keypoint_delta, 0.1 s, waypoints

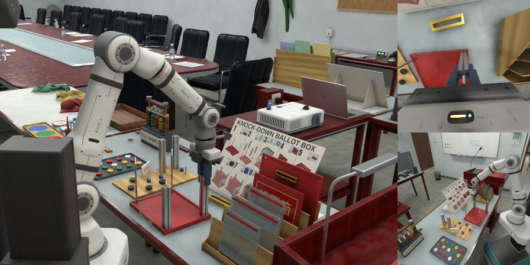R 30 611 1294, 1 100 0, 59 0 -80, 22. Base. Camera 755, 1 32 95, 100 -2 0

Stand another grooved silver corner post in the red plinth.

R500500500513500482487500517 B500500500
